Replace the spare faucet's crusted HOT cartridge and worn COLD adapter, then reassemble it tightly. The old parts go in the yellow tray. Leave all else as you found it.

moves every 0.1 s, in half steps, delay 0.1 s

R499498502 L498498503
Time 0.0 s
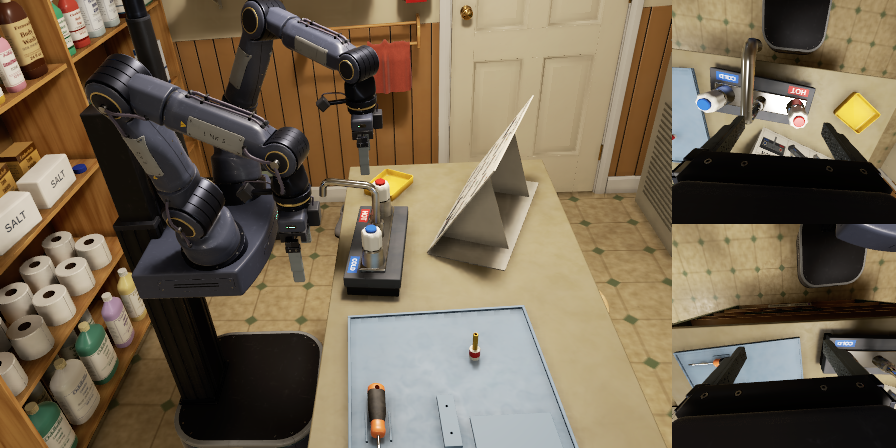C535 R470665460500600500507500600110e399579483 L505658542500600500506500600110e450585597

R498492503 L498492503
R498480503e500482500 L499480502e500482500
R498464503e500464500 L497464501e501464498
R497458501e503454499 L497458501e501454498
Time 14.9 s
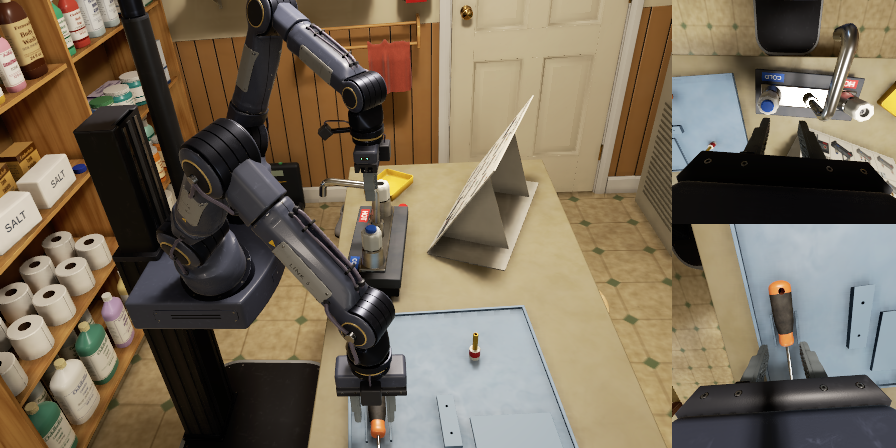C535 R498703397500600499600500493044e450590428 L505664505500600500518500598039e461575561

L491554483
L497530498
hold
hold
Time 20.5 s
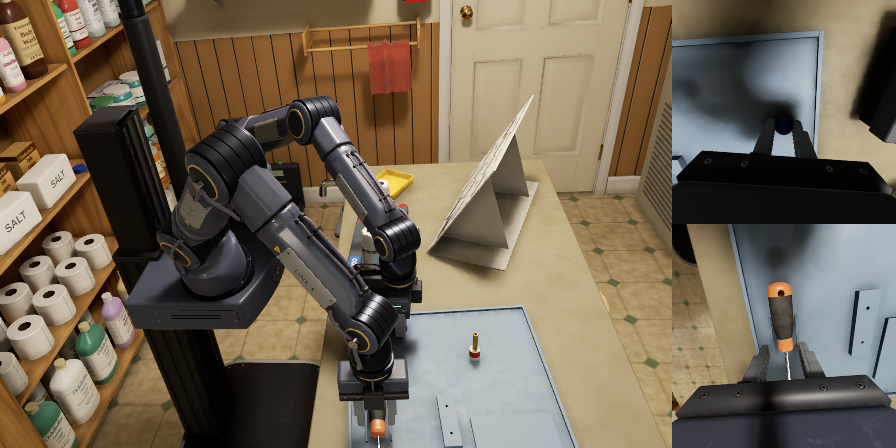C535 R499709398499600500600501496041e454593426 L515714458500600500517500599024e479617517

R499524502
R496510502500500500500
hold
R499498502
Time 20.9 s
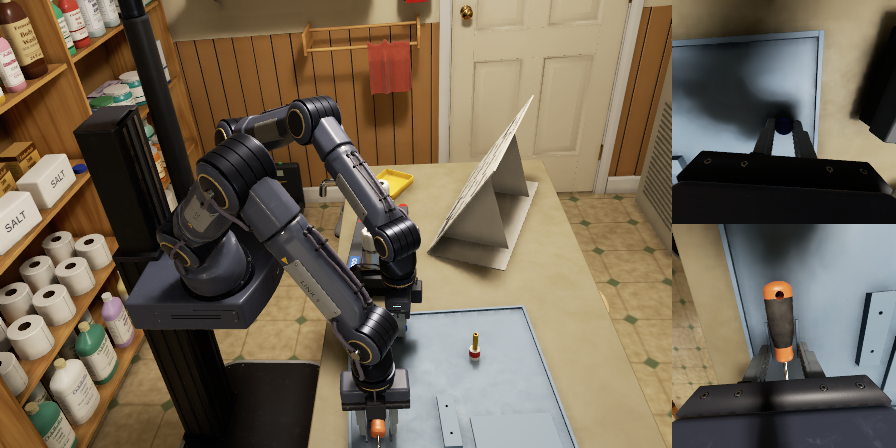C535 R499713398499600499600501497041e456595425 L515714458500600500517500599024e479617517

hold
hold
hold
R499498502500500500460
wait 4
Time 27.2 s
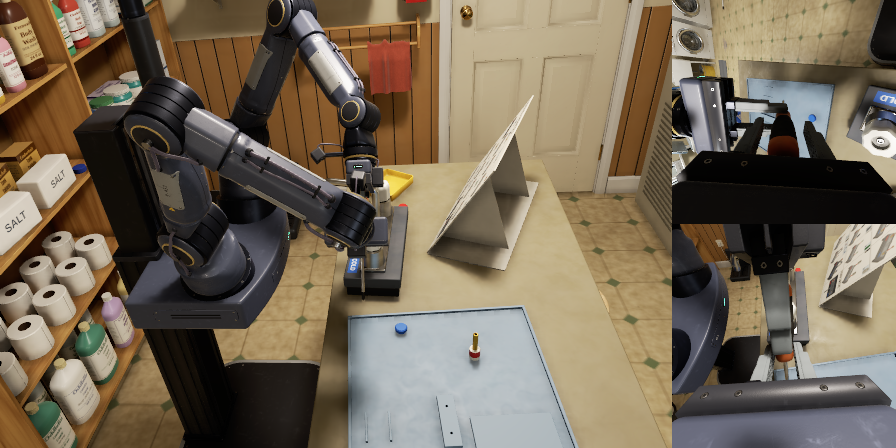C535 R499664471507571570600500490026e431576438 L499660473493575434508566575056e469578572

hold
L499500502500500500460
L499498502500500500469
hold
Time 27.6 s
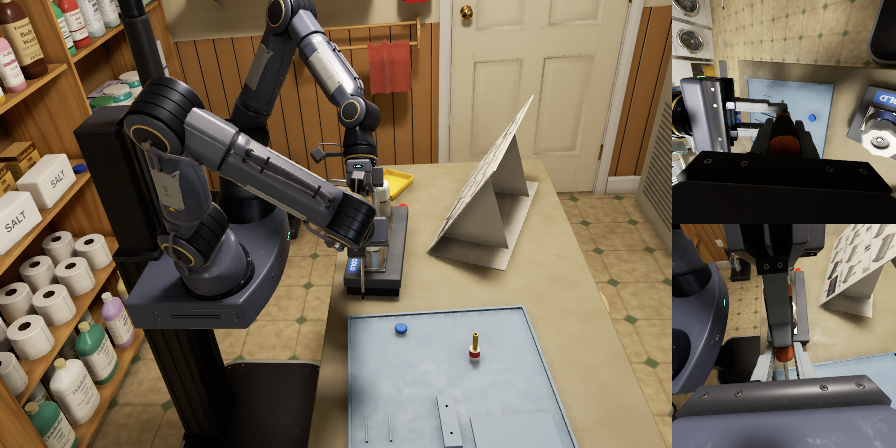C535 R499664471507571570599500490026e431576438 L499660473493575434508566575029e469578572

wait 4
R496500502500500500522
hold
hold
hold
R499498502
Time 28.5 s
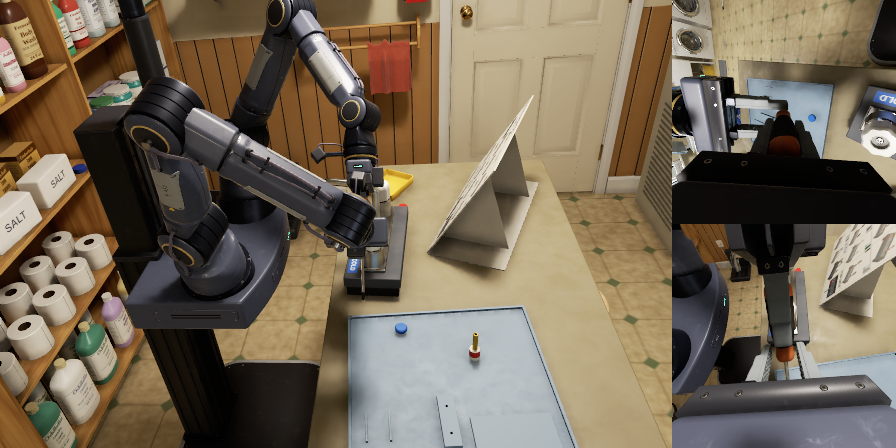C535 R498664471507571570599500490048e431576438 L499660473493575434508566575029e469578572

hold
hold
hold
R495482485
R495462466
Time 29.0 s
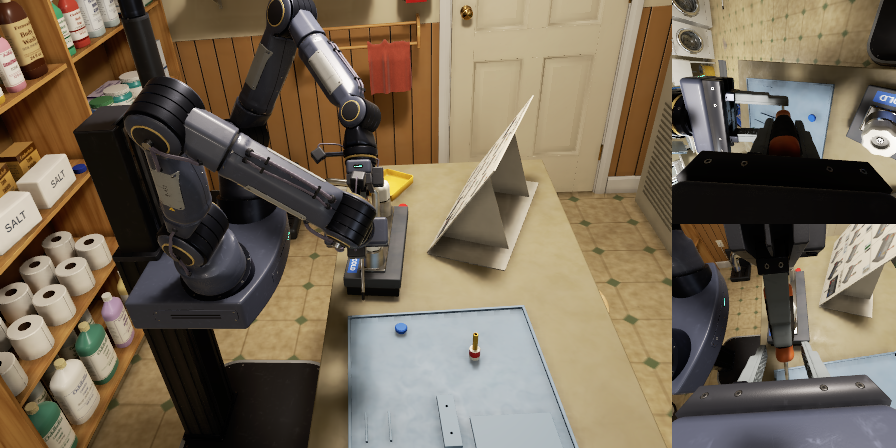C535 R498663470507571570600500490048e431576438 L499660473493575434508566575029e469578572

R494442445
R491434438
R491442445
R493458461
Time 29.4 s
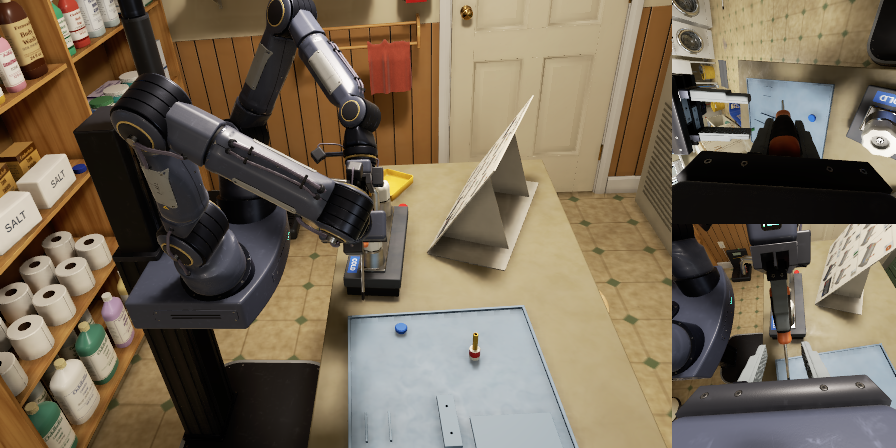C535 R497651458507571570599500490048e426575439 L499660473493575434508566575029e469578572

R495478481
hold
hold
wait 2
L497472505501510491500
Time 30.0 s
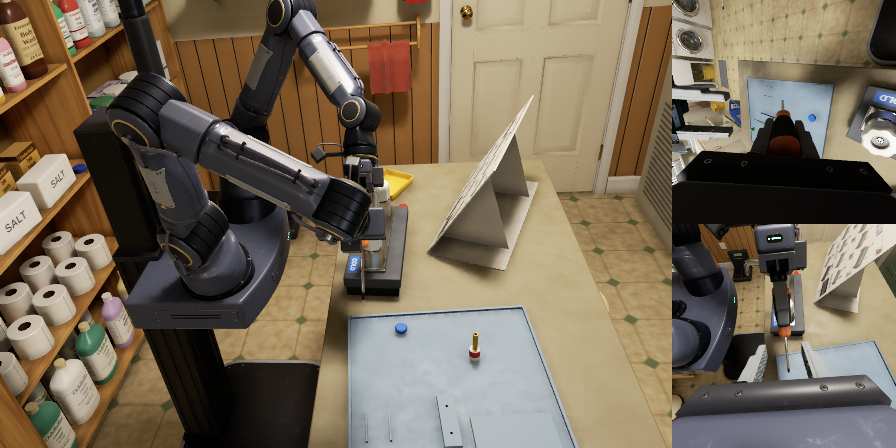C535 R497649455507571570599500490048e426575439 L499660473493575434508566575029e469578572

L499446509502522480500
L500436516506542464500
L500446519509556454500
R499498502 L503458523509566450500
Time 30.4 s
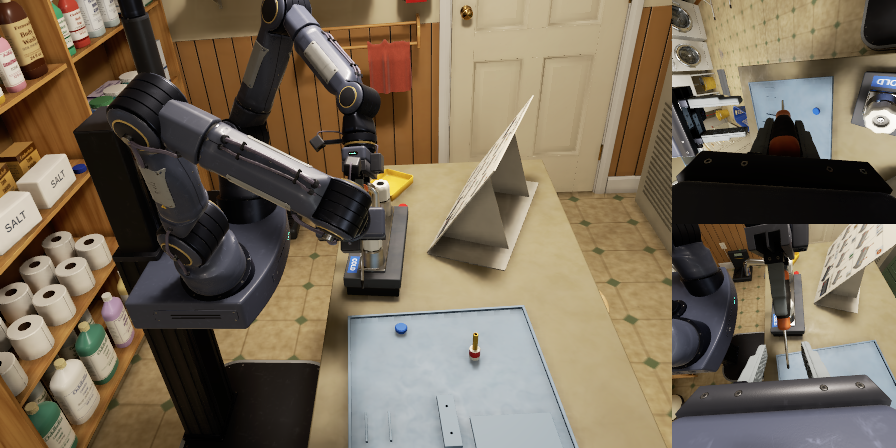C535 R497649455507571570599500490048e426575439 L499650475494578438535560572029e465576575

L503468523509568450500
L503474523510570452500
L501476522512572453500
L503482523513572456500
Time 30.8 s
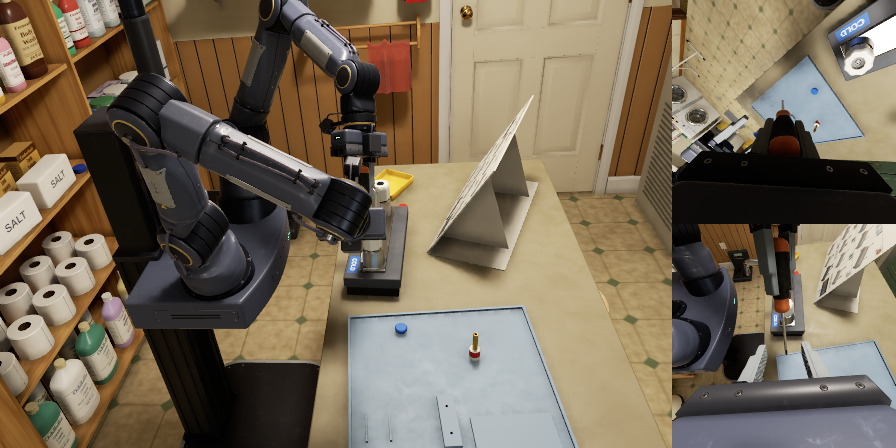C535 R497649455507571570599500490048e426575439 L500643480494586449586530541029e465576576

L502484524511574458500
L502486524510574460500
L503486523511576462500
L503490523512578465500
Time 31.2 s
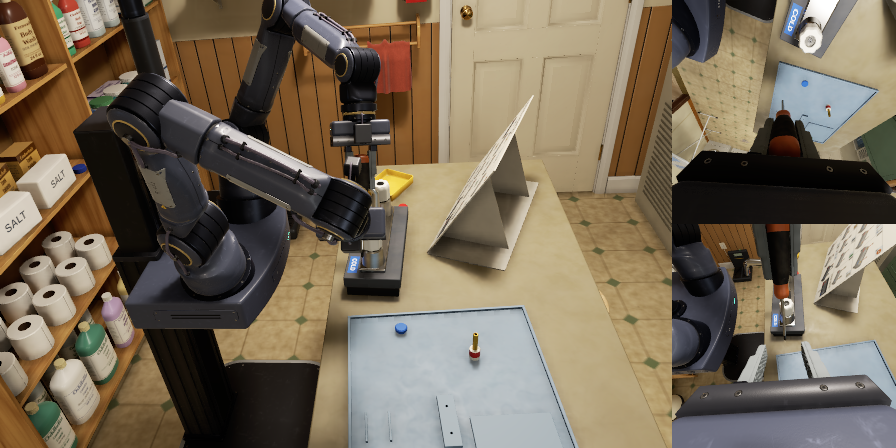C535 R497649455507571570599500490048e426575439 L501641484496591458600504498029e467577577

L503490523514578466500
L500492523512578468500
L500492523513582471500
L502494524513580475500
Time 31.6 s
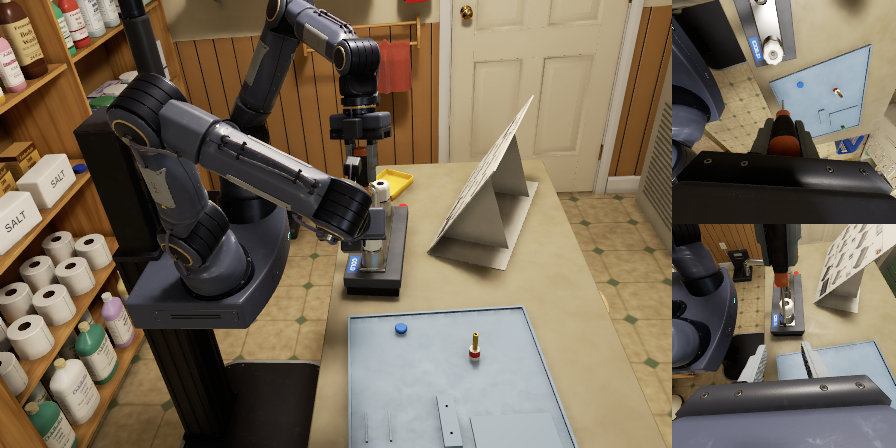C535 R497649455507571570599500490048e426575439 L501639488497595469582485445029e469578577

L504494524515584476500
L503496523513584478500
L503496523514584481500
L502498524515584483500
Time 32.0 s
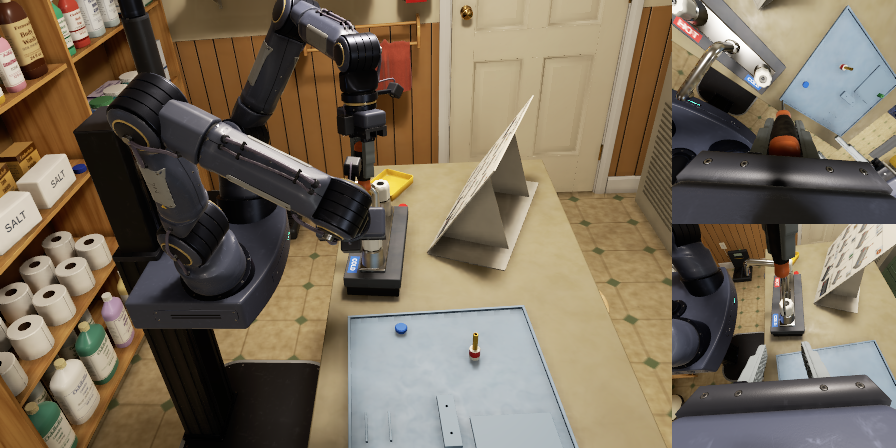C535 R497649455507571570599500490048e426575439 L502638493498598481534483408029e473580576

L502498524514582485500
L502500524514584488500
L500502523515584490500
L501508522515580495500
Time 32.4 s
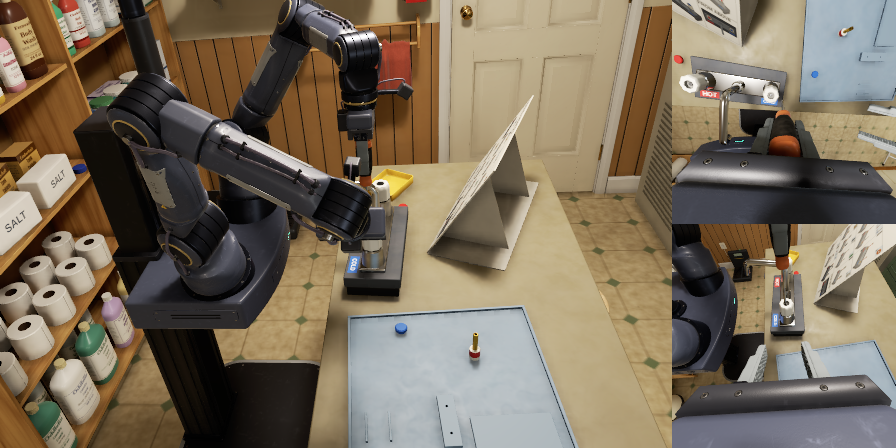C535 R497649455507571570599500490048e426575439 L503639497499600492475492403029e476583575

L502512520512566496500
L501524514508542498500
L499530506503516499500
L496522502
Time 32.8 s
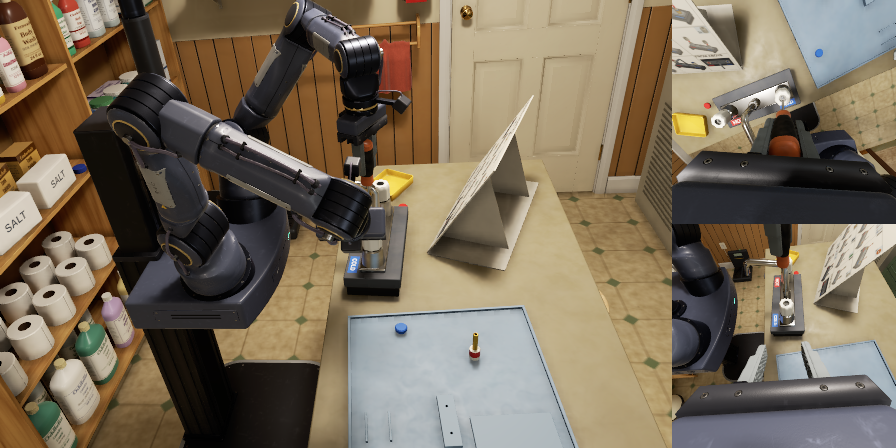C535 R497649455507571570599500490048e426575439 L504642500500600500440500420029e479585574

L497506501500500500500
L496498502
hold
L498500503
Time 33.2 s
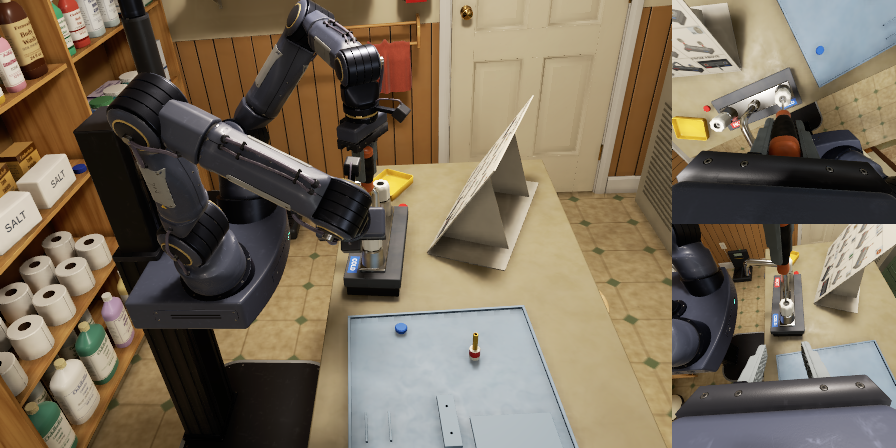C535 R497649455507571570599500490048e426575439 L503645500500600500439500420029e479585574

L499508502
L499516502498500499500
L499518502
L499512502498492499500
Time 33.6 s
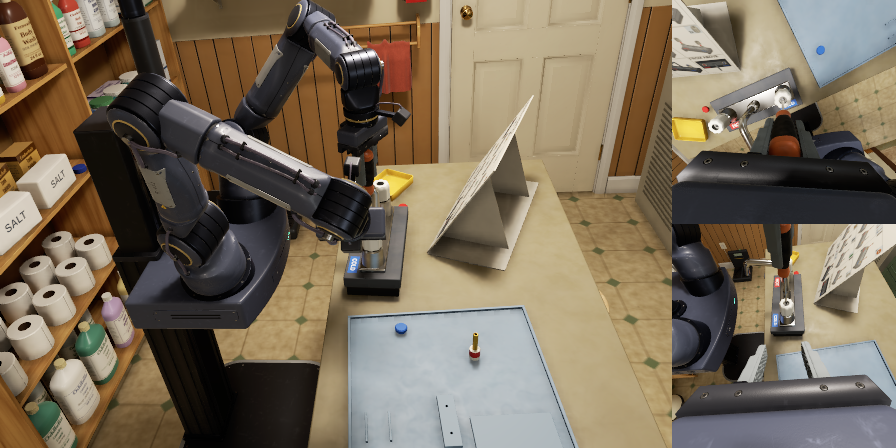C535 R497649455507571570599500490048e426575439 L504647500500600500439500420029e479585575

L499506502500452500500
L502506501500406500500
L502506501500380500500
L501504503500376500500
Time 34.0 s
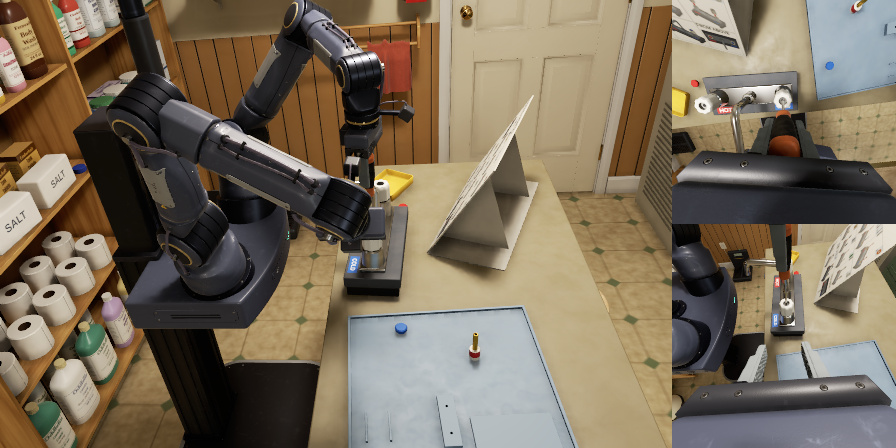C535 R497649455507571570599500490048e426575439 L504648500500600500488500401029e477583573

L501504503500374500500
L502504504500374500500
L501504503500372500500
L500504504501376498500
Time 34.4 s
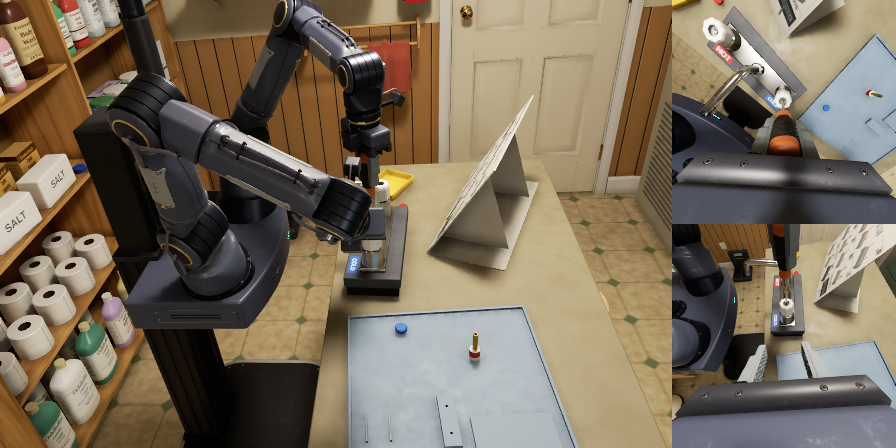C535 R497649455507571570599500490048e426575439 L505648500500600500569500428029e471580571

L500504504501374498500
L499506506500374500500
L499506506500372500500
L497506505500374500500
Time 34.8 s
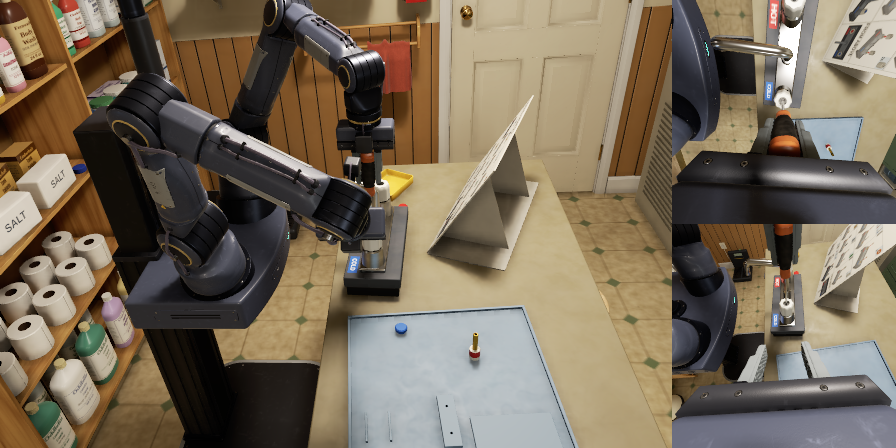C535 R497649455507571570599500490048e426575439 L505648501499600500598501519029e467577568

L497506505501376498500
L497506505501376498500
L497506505500376500500
L495506504500376500500
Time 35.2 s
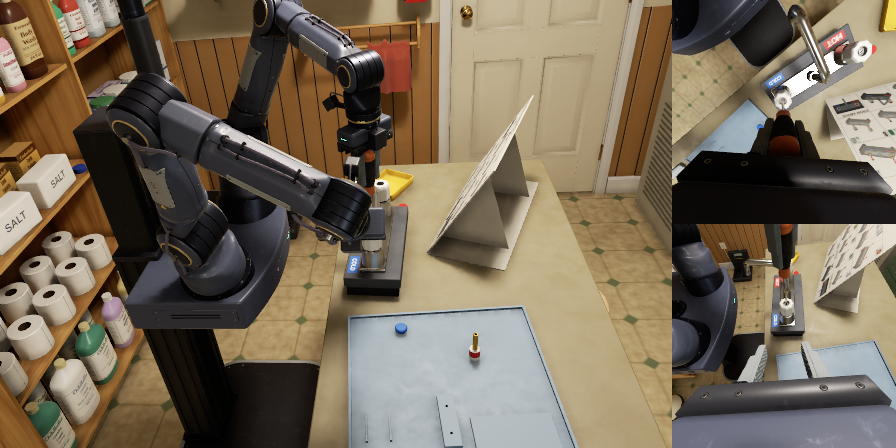C535 R497649455507571570599500490048e426575439 L504648501499600500558500582029e462575565

L495506504501376498500
L493506503501374498500
L493506503501374498500
L495506501500374500500
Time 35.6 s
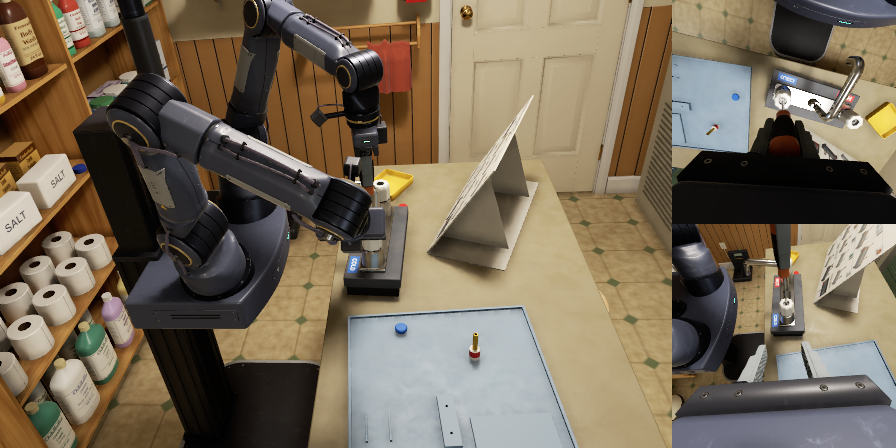C535 R497649455507571570599500490048e426575439 L504648501500600500475500597029e457573562

L495506501500374500500
L496506500500380500500
L497506501500422500500
L497506501500470500500
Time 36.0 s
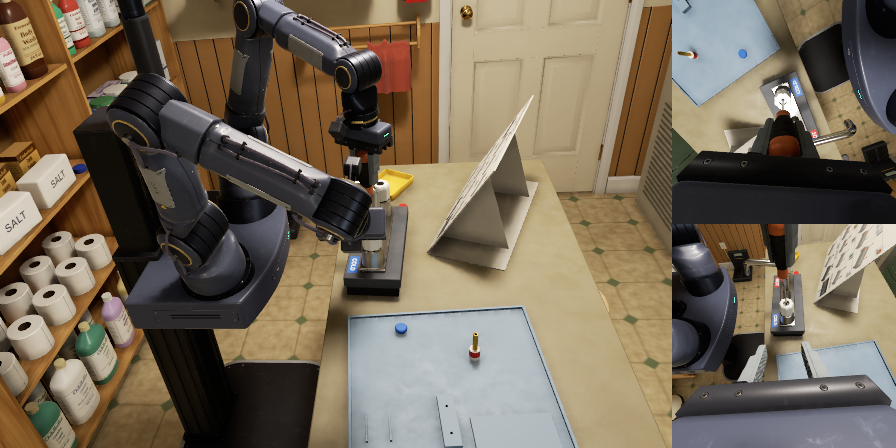C535 R497649455507571570599500490048e426575439 L503648501500600500415500553029e453572559

L498506503500494500500
hold
L498504503
L498498503
L496490502500508500500
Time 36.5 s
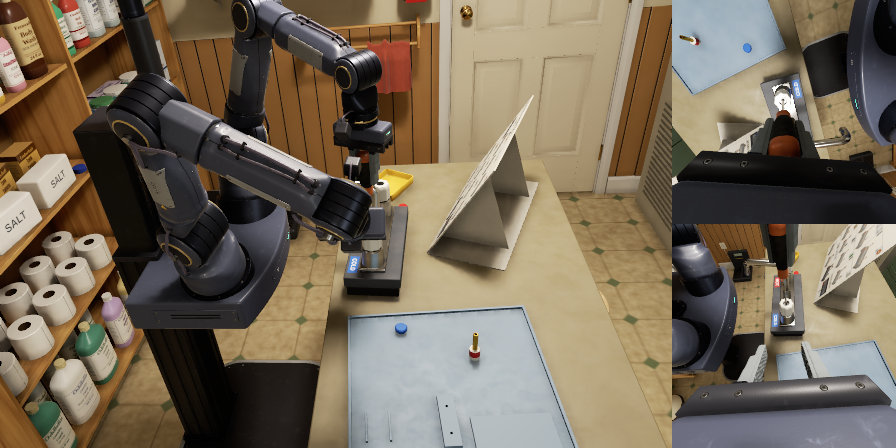C535 R497649455507571570599500490048e426575439 L503648501500600500414500550029e453572559

L498490503500548500500
L498492503500592500500
L500498504500616500500
L500498504500620500500
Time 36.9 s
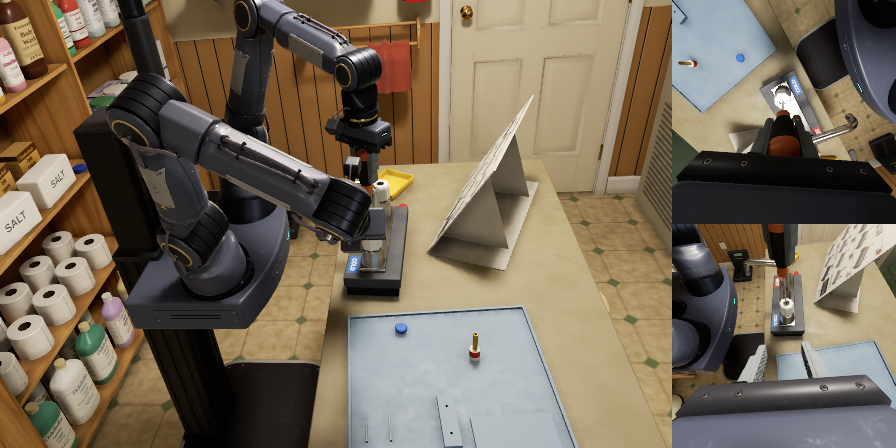C535 R497649455507571570599500490048e426575439 L503647501500600500442500582029e455573561

L500498504500622500500
L501498503500624500500
L501498503500624500500
L502498501500622500500
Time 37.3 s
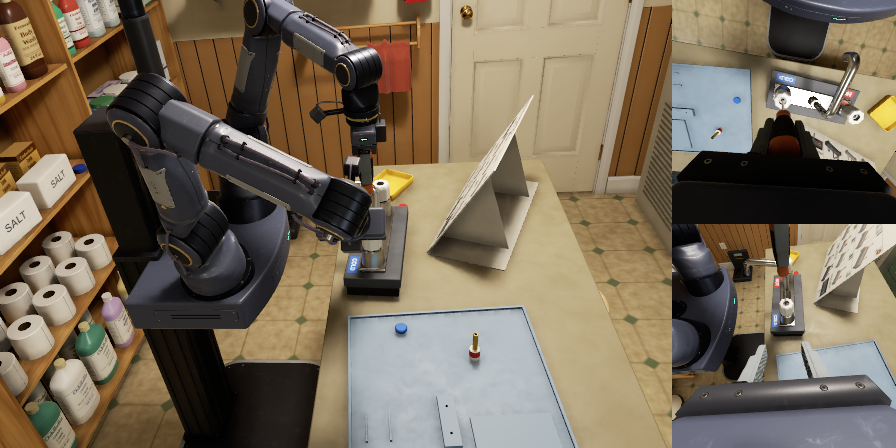C535 R497649455507571570599500490048e426575439 L504646501500600500525500597029e460574565

L502498501500622500500
L502498501500620500500
L499498502500624500500
L500498500500624500500
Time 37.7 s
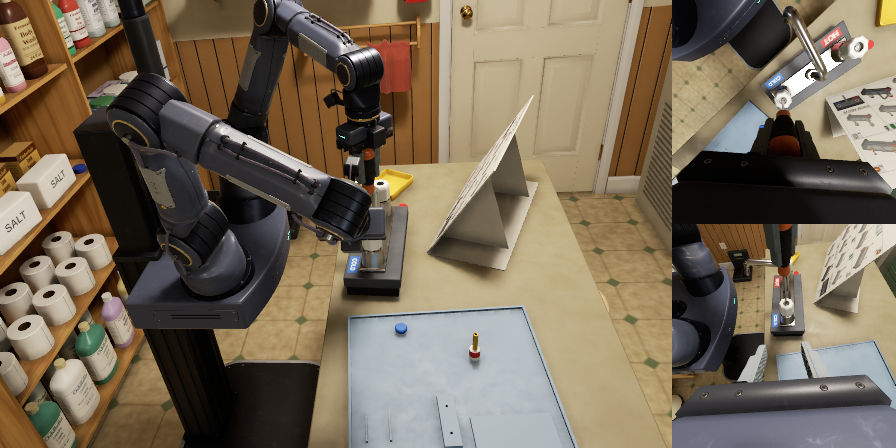C535 R497649455507571570599500490048e426575439 L505646501500600501589500545029e464576567

L498500499500624500500
L498500499500624500500
L497500501500624500500
L497498501500624500500
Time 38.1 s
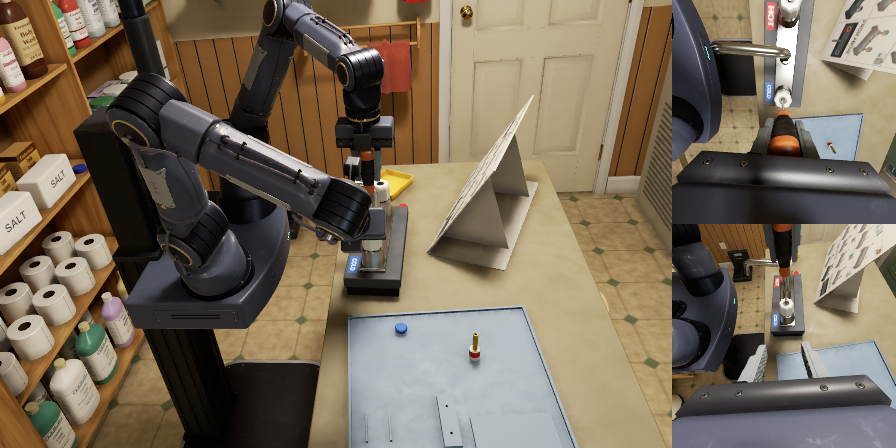C535 R497649455507571570599500490048e426575439 L505647500500600501592500461029e469578570

L496498500500624500500
L496498500499624502500
L495498501499620502500
L496498502500622500500
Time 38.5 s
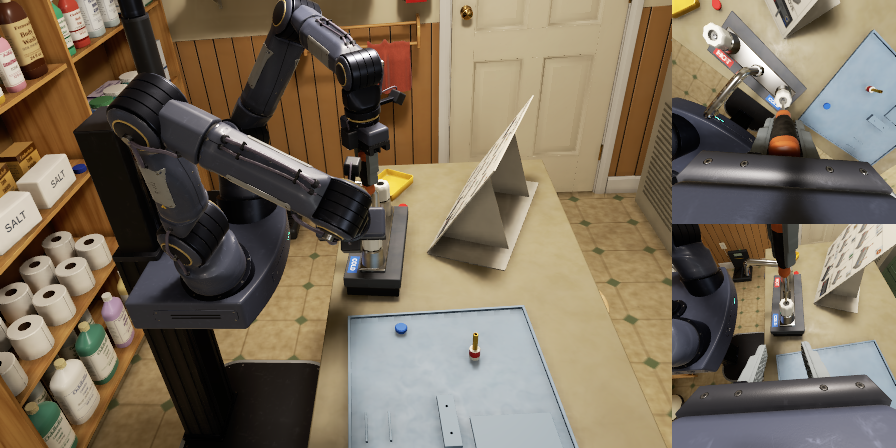C535 R497649455507571570599500490048e426575439 L504646500500600500529500404029e474581572

L496498502498622499500
L495500501500616500500
L496508502500574500500
L496514502500530500500
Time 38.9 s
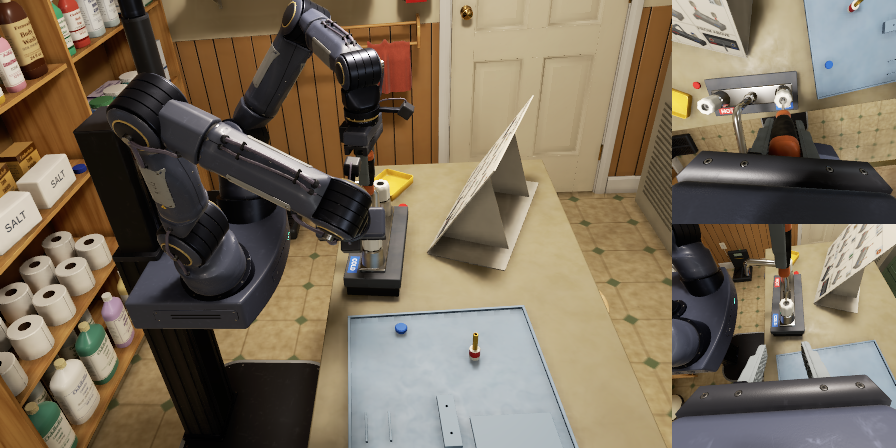C535 R497649455507571570599500490048e426575439 L504647500500600500450500413029e478584574

L498510503
L498506503
hold
hold
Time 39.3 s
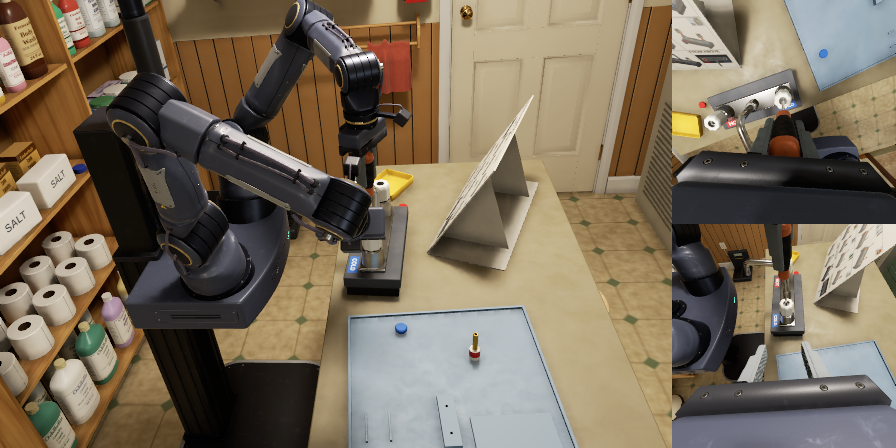C535 R497649455507571570599500490048e426575439 L504648500500600500445500416029e478584574

L499506502500452500500
L501506503500404500500
L501506503500378500500
L501506503500374500500
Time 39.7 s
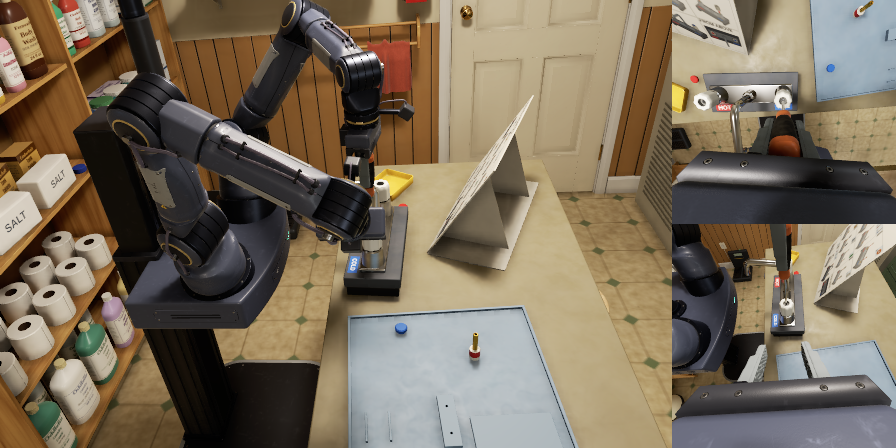C535 R497649455507571570599500490048e426575439 L504648500500600500494500400029e475582573

L501506503500374500500
L500506504500376500500
L500506504500374500500
L500506504500376500500
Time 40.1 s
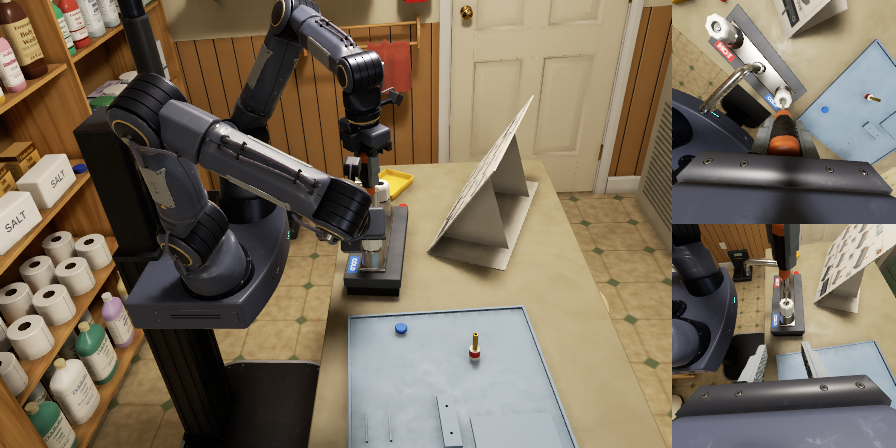C535 R497649455507571570599500490048e426575439 L505648500500600500572500430029e470579570

L499506506500372500500
L499506506500374500500
L497506505500376500500
L497506505500374500500
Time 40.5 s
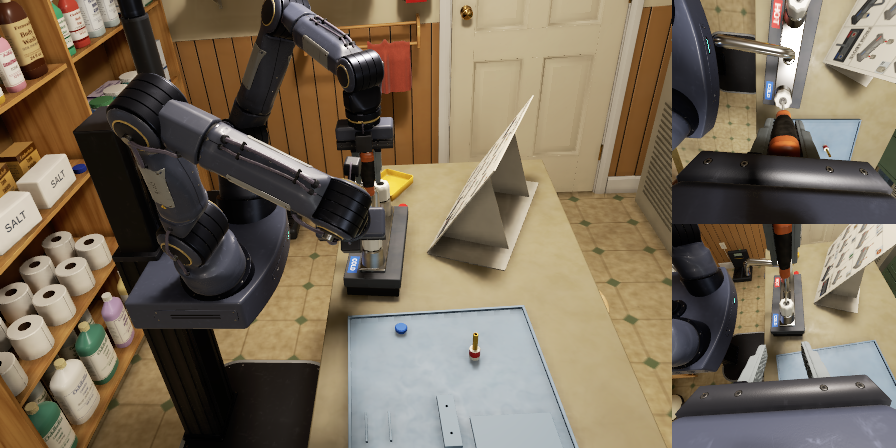C535 R497649455507571570599500490048e426575439 L505648501500600500599500511029e466576568

L497506505500376500500
L495506504500376500500
L495506504500374500500
L495506504500376500500
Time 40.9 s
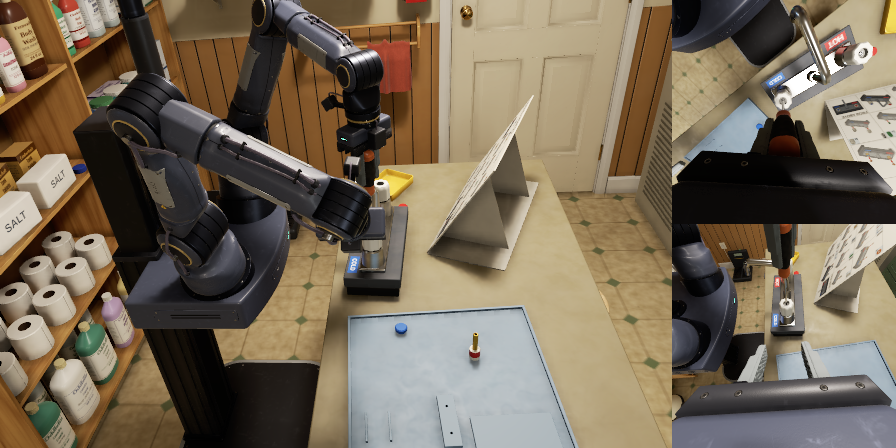C535 R497649455507571570599500490048e426575439 L504648501500600500557500582029e461574565

L496506502500372500500
L495506501500374500500
L495506501500374500500
L495506501500374500500
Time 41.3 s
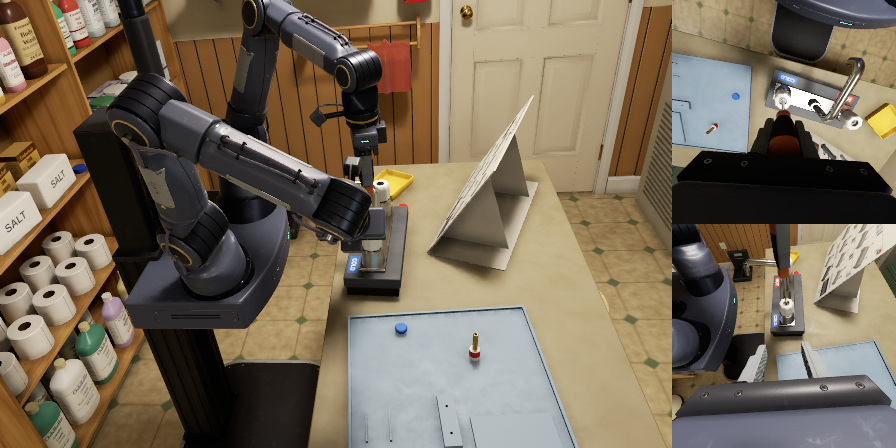C535 R497649455507571570599500490048e426575439 L504648501500600500474500596029e456573562

L497506501500374500500
L497504501500384500500
L497498501500422500500
L498490503500474500500
